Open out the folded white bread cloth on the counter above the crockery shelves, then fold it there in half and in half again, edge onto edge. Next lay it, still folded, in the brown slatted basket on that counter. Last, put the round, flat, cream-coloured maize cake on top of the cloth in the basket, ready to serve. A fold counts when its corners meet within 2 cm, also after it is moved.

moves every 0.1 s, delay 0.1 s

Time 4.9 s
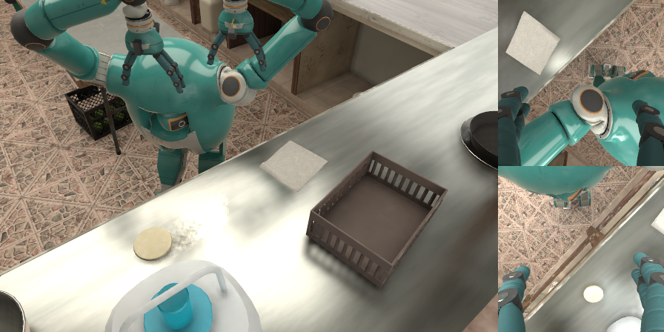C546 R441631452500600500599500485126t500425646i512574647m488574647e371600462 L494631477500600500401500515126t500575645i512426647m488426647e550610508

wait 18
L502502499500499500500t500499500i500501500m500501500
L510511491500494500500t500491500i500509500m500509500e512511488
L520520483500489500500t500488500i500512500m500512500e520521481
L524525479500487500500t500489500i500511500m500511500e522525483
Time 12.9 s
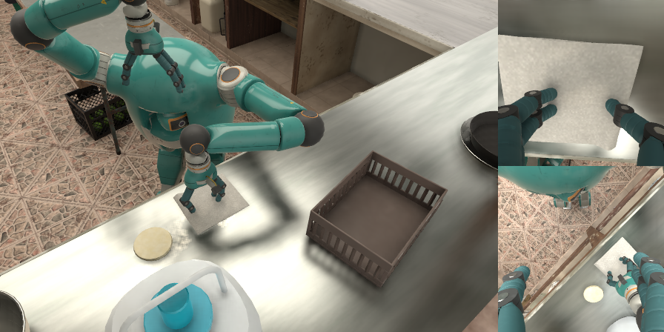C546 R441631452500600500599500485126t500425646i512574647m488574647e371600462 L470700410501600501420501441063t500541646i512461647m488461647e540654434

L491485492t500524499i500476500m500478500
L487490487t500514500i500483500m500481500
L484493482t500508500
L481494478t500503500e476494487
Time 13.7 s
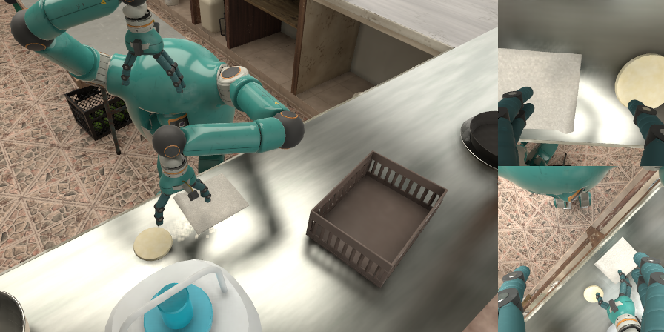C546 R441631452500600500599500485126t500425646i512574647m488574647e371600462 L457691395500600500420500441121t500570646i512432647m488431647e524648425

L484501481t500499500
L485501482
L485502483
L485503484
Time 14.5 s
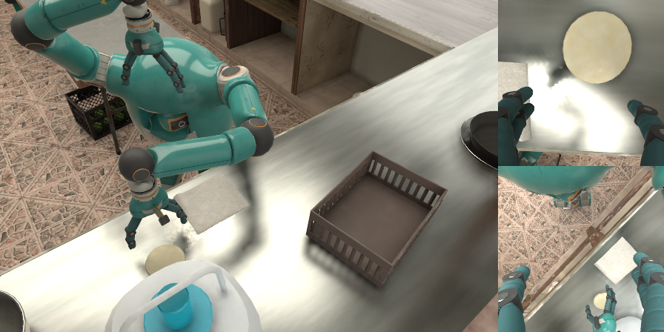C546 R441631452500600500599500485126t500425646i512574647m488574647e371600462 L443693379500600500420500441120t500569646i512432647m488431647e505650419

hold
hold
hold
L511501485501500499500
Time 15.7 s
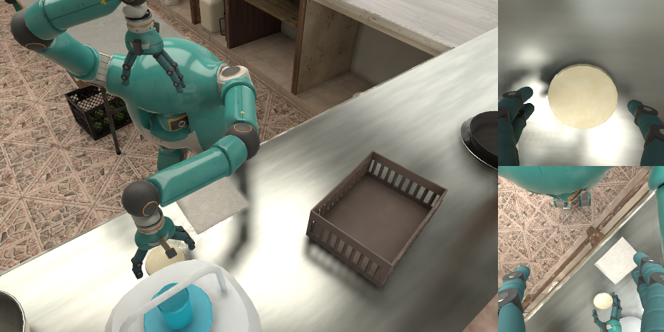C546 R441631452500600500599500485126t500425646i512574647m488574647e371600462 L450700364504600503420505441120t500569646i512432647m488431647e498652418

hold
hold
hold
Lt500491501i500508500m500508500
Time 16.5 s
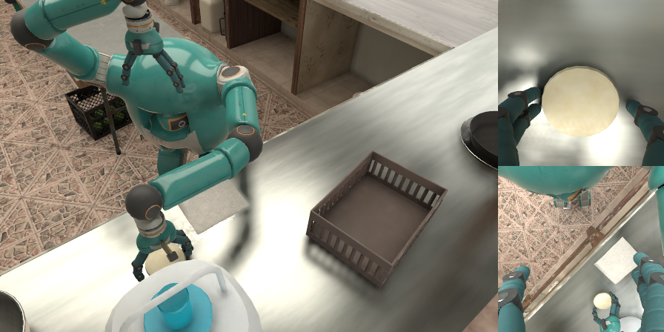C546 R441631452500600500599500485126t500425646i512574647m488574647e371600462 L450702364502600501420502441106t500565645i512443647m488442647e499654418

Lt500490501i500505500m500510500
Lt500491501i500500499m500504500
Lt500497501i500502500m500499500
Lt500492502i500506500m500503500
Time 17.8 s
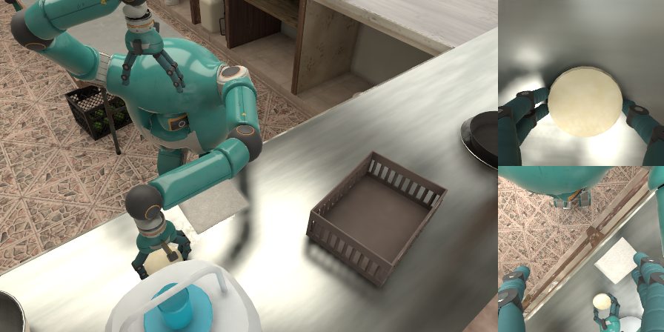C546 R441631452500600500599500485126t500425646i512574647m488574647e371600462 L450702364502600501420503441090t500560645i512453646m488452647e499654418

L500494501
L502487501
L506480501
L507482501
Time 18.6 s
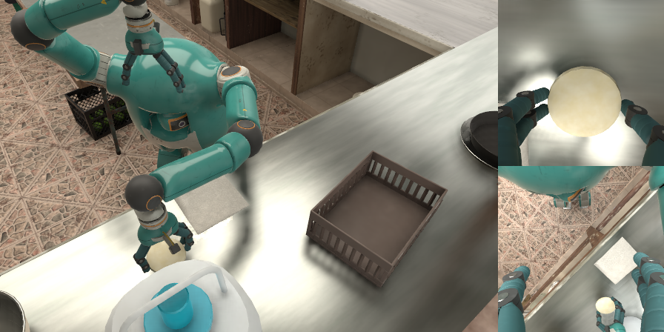C546 R441631452500600500599500485126t500425646i512574647m488574647e371600462 L453695364504600503420504441088t500558645i512453647m488452647e499650418

L539495504500499500500
L546496505500498500500
L544499505500497500500
L543501505500497500500
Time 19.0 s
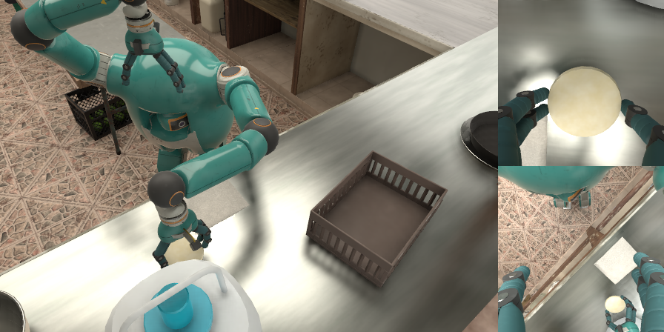C546 R441631452500600500599500485126t500425646i512574647m488574647e371600462 L466693366504600502421504439088t500558645i512453647m488452647e511650421

L544504505501497500500
L544508505501497500500
L540510504500497500500
L529511503500498500500
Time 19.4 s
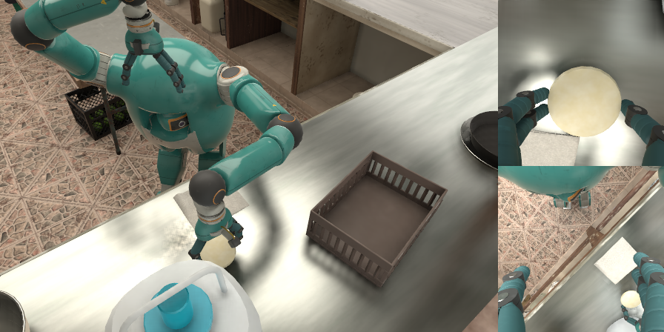C546 R441631452500600500599500485126t500425646i512574647m488574647e371600462 L485695368503600503424505436088t500558645i512453647m488452647e527651426

L517512502
L509513501
L506511500
L503507500
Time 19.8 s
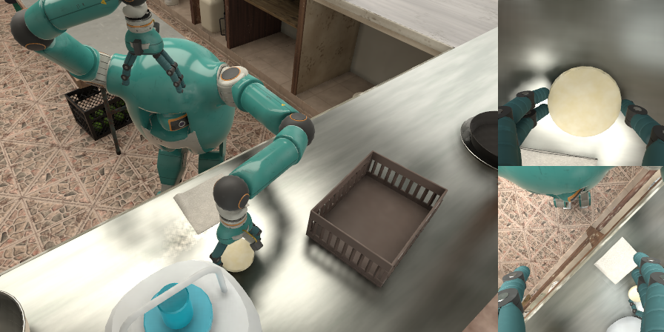C546 R441631452500600500599500485126t500425646i512574647m488574647e371600462 L494701369503600503425504434088t500558645i512453647m488452647e533653429

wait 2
L500502500
Lt500490501i500508500m500508500
Lt500497500i500503500m500503500
Lt500501500i500499500m500499500
Lt500502500i500498500m500498500
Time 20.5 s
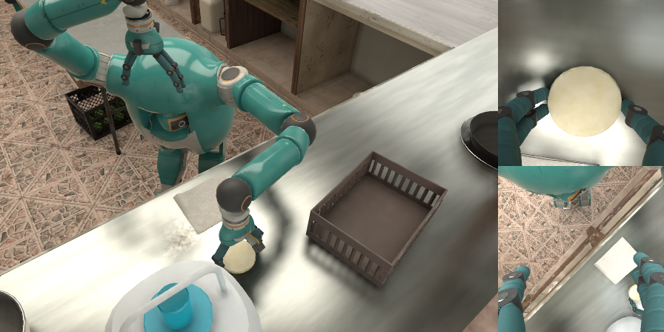C546 R441631452500600500599500485126t500425646i512574647m488574647e371600462 L495702369503600502425504435089t500558645i512453647m488452647e534654430

Lt500503500i500497500m500497500
Lt500504500i500496500m500496500
Lt500505500i500489500m500491500
Lt500503500i500491500
hold
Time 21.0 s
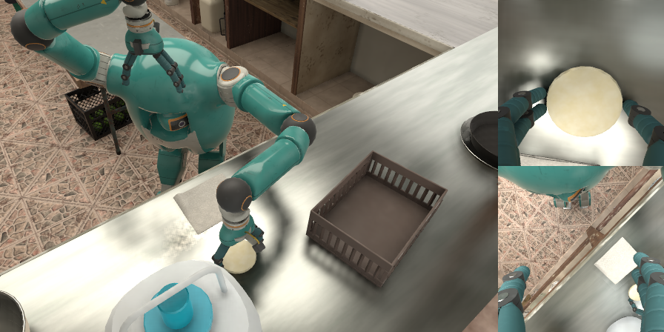C546 R441631452500600500599500485126t500425646i512574647m488574647e371600462 L495702369503600503425504434100t500563645i512446647m488446647e534654430

Lt500499501
hold
Lt500498500
Lt500497500
hold
L500501500
L500494500t500496501
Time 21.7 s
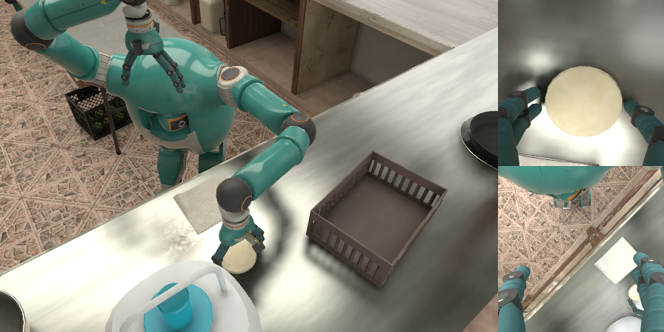C546 R441631452500600500599500485126t500425646i512574647m488574647e371600462 L495702369503600502425503434106t500564645i512441647m488441647e534654430

L500486500
L499481500
L499482501t500499500
L500488501
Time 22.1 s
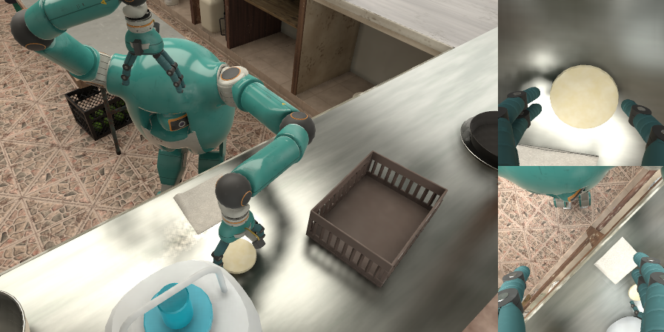C546 R441631452500600500599500485126t500425646i512574647m488574647e371600462 L495697369503600503425504434102t500561646i512441647m488441647e533652429

hold
hold
hold
L498497507499494501500t500492500i500508500m500507500
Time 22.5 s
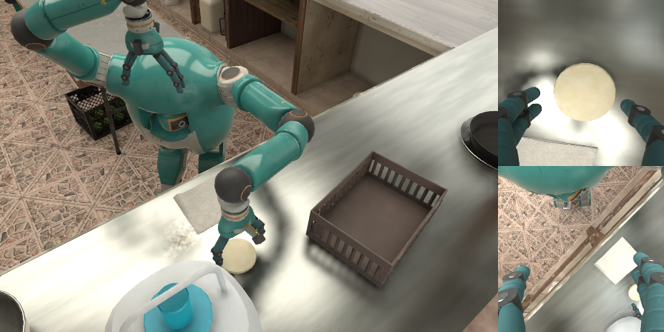C546 R441631452500600500599500485126t500425646i512574647m488574647e371600462 L495694369503600503425505434102t500560646i512441647m488441647e533650429

L497494515499488501500t500489500i500512500m500511500
L498493518499486501500t500490500i500512500m500511500
L498494517499486501500t500493500i500512500m500511500
L497495517499486501500t500496500i500512500m500511500
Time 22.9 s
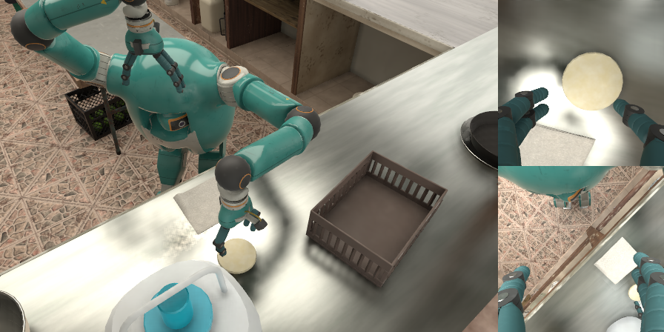C546 R441631452500600500599500485126t500425646i512574647m488574647e371600462 L494692374502600502435502424082t500550646i512451647m488451647e537649432

L497496517499486501500t500496500i500512500m500511500e511494510
L497497517500486501500t500494500i500512500m500512500
L497497517500487500500t500492500i500512500m500512500
L497499517500487500500t500491500i500512500m500512500
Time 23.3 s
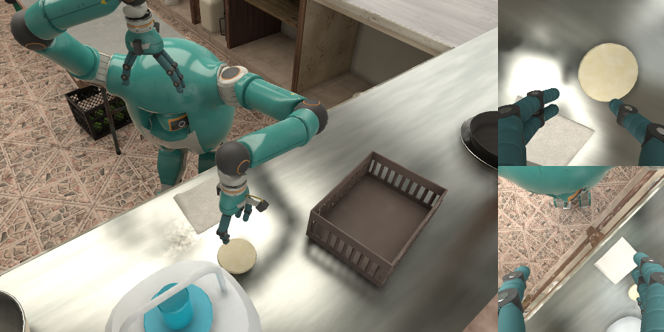C546 R441631452500600500599500485126t500425646i512574647m488574647e371600462 L493690382500600500455500411060t500544646i512467647m488465647e542647436

L497500517500486500500t500488500i500512500m500513500
L497500517500486500500t500488500i500512500m500513500
L497500517501487500500t500488500i500507500m500511500
L498500517501486500500t500487500i500505500
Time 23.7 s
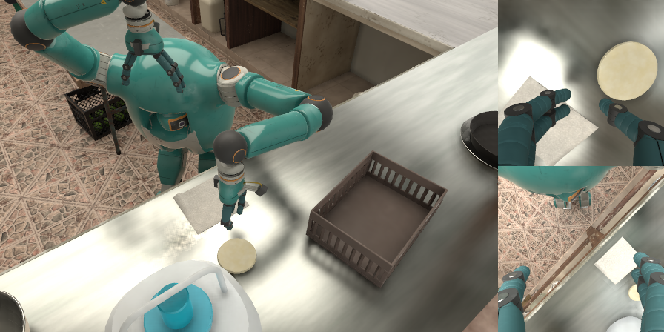C546 R441631452500600500599500485126t500425646i512574647m488574647e371600462 L491689389500600499472499404036t500532646i512479647m488479647e545646440

L498500516500486500500t500487500i500504500
L497501517500487500500t500493498i500507498m500507498
L497501517501487500500t500497500i500502500m500501500
L497501517501486500500t500494498i500504499m500504498
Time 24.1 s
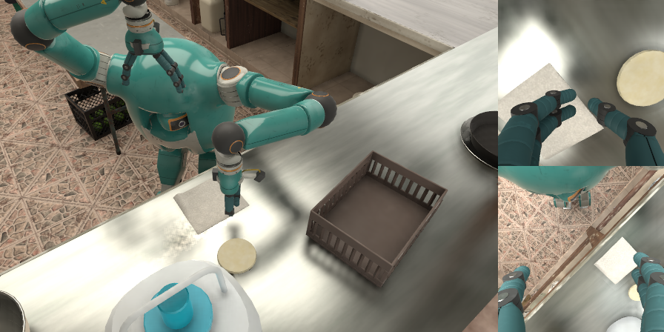C546 R441631452500600500599500485126t500425646i512574647m488574647e371600462 L490690398500600500495500400013t500517645i512487646m488488646e548645443

L497501516500486500500t500487495i500508497m500508496
L497502517500486500500t500499500i500499500m500498500
L497502517500486500500
L498502516501486500500t500506503i500495502
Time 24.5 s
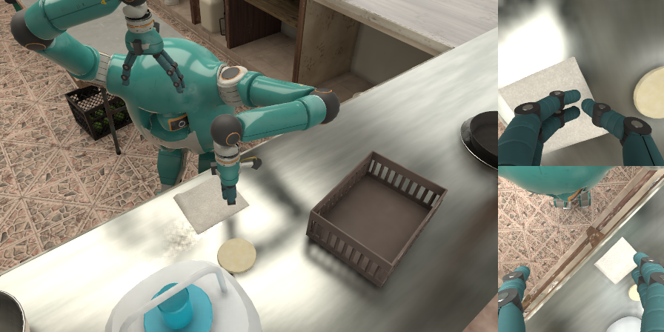C546 R441631452500600500599500485126t500425646i512574647m488574647e371600462 L489690404500600500514500401000t500509642i512491645m488492644e551645446

L497502516501487500500
L497503517500487500500
L497504517500486500500
L497504517500486500500
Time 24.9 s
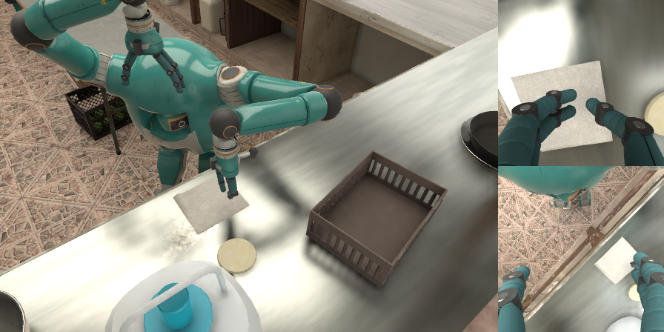C546 R441631452500600500599500485126t500425646i512574647m488574647e371600462 L488691413500600500536499407011t500515645i512487646m488486646e553644448

L497504516500486500500
L497505516501486500500
L498505515501488500500
L499504510500493500500
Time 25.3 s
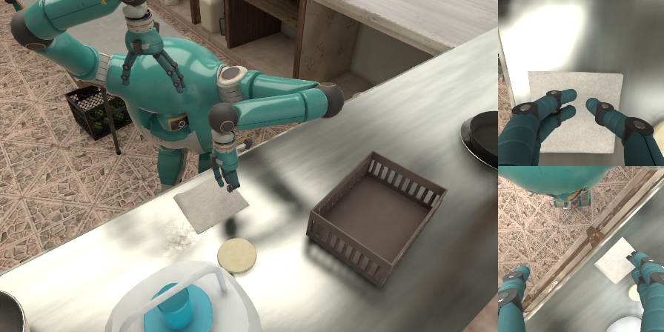C546 R441631452500600500599500485126t500425646i512574647m488574647e371600462 L486693419500600500553500415011t500515645i512487646m488486646e554643451

hold
hold
hold
L500507499e500498501
L500515499
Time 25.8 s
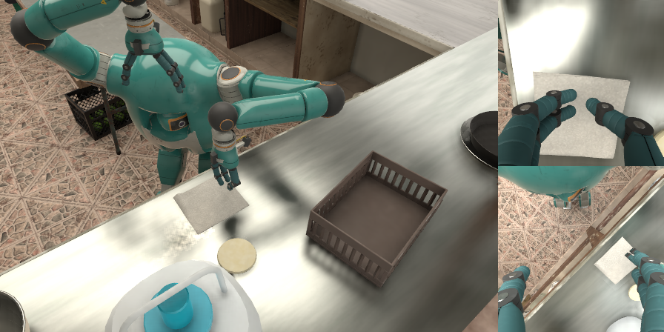C546 R441631452500600500599500485126t500425646i512574647m488574647e371600462 L486694421500600500559500419011t500515645i512487646m488486646e555643451

L500517499
L501516499
L501510500
hold
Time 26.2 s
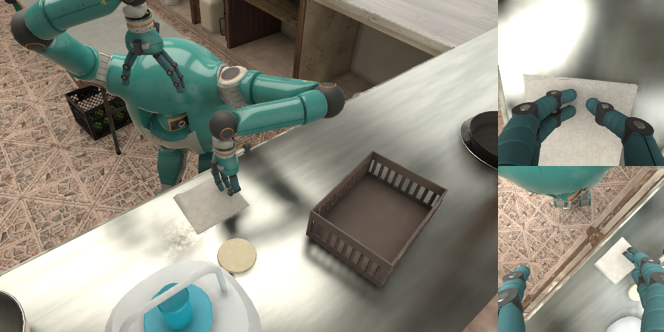C546 R441631452500600500599500485126t500425646i512574647m488574647e371600462 L486701421500600500558500419011t500515645i512487646m488486646e555644451

hold
Li500499500
Lt500497500i500503500m500503500
Lt500496500i500504500m500504500
Lt500496500
Lt500496500i500504500m500504500
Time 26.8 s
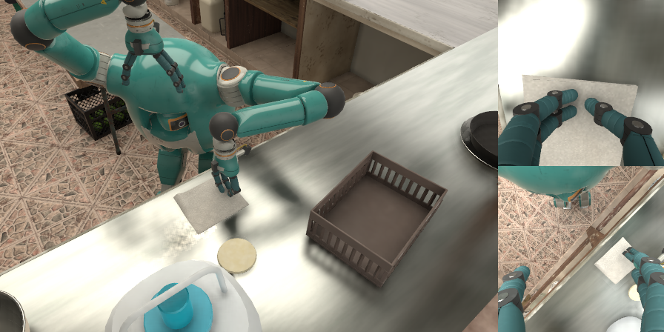C546 R441631452500600500599500485126t500425646i512574647m488574647e371600462 L486701421500600500558500419007t500512645i512489646m488488646e555644452

Lt500496500i500504500m500504500
Lt500496500m500504500
Lt500496500i500504500m500504500
Lt500496500i500504500m500504500
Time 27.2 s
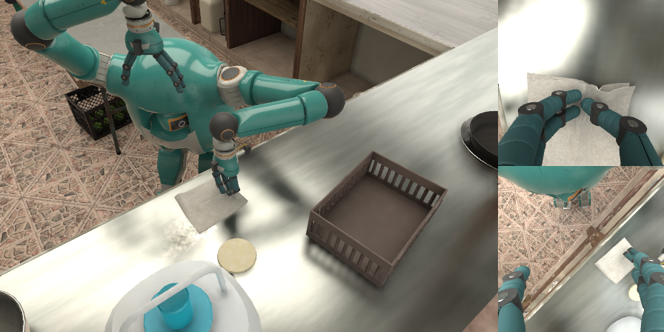C546 R441631452500600500599500485126t500425646i512574647m488574647e371600462 L486701421500600500558500419000t500508645i512493646m488492646e555644452

Lt500495500i500504500m500505500
Lt500500499i500505500m500505500
Li500506500m500506500
Lt500494498i500503498m500503498
Lt500490497i500504498m500504498
